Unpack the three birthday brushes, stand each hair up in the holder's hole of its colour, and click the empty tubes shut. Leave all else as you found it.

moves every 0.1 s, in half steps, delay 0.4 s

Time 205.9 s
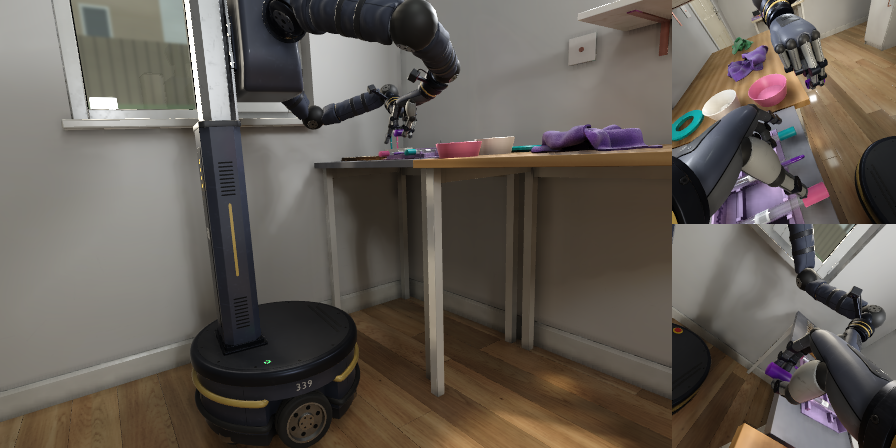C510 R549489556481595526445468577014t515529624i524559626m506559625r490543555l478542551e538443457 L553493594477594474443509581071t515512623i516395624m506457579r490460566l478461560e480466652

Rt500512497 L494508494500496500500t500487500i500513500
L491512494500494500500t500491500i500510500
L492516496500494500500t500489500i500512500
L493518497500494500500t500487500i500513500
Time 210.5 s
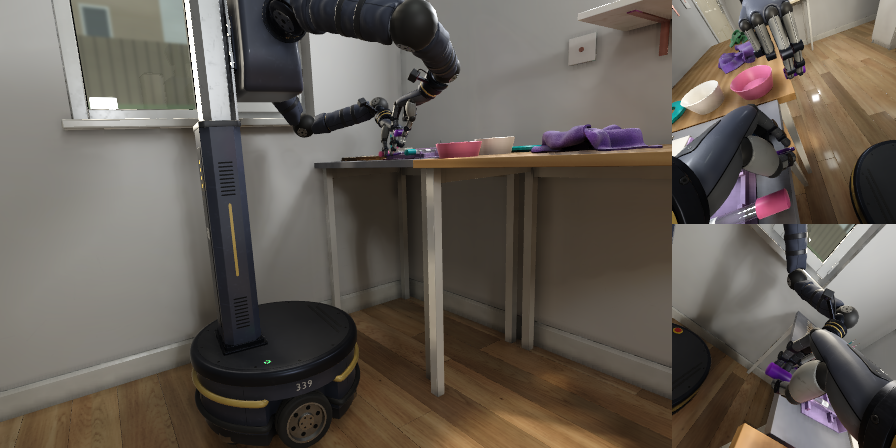C510 R549489556481595526445468577014t515529624i524559626m506559625r490543555l478542551e538443457 L544505587478593472438509578002t515466624i517442625m507456566r491460558l478460553e470473651

L509498506500502500500m500500502r500500502l500500501
L520498513500504500500l500500501
L530498521502506499500r500500502l500500501
L534498523502508499500l500499501
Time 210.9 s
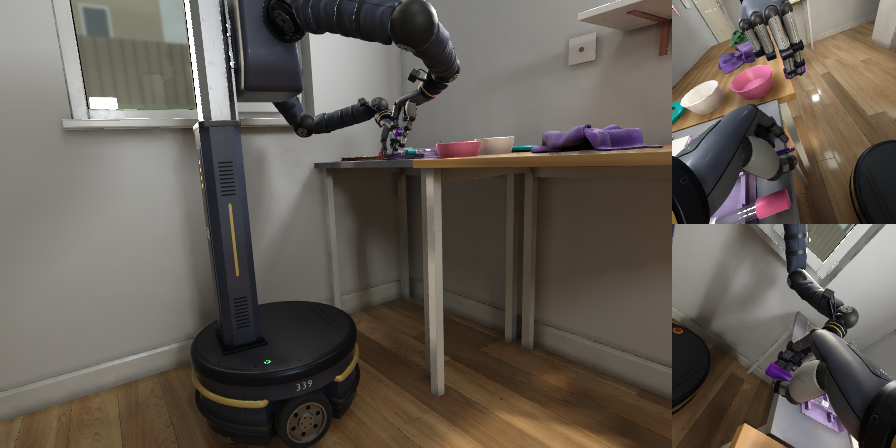C510 R549489556481595526445468577014t515529624i524559626m506559625r490543555l478542551e538443457 L544505587478593472438509578011t515472624i516435625m507457572r490460563l479462557e470473651

L528498517500506500500
L518500512500504500500l501499501
hold
hold
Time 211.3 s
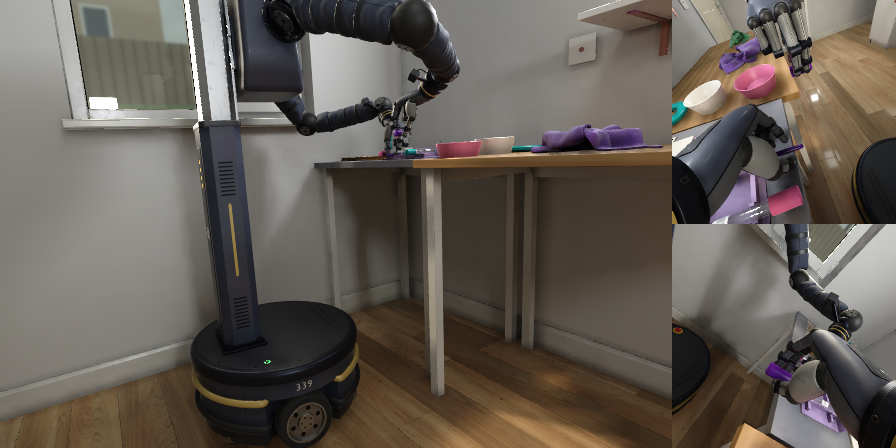C510 R549489556481595526445468577014t515529624i524559626m506559625r490543555l478542551e538443457 L548504590478594473440509580011t515472624i515434625m507457574r490460565l478462558e474471651

hold
L500502500t500495500i501505500
L503504501
Lt500495500i501505500
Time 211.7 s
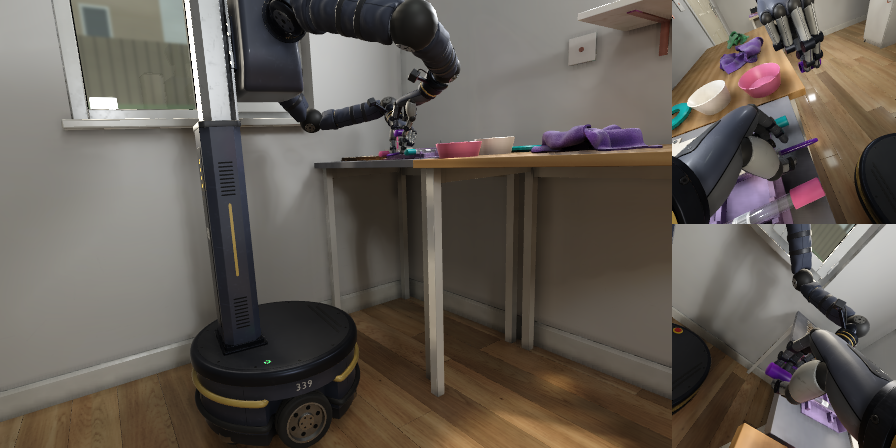C510 R549489556481595526445468577014t515529624i524559626m506559625r490543555l478542551e538443457 L553504592477594474443509582011t515472624i515434625m507457574r490460566l479461559e478469649

L500502500t500495500i500505500
L500502500t500496500i500505500
Lt499495500i500505500
Lt500495500i501505500
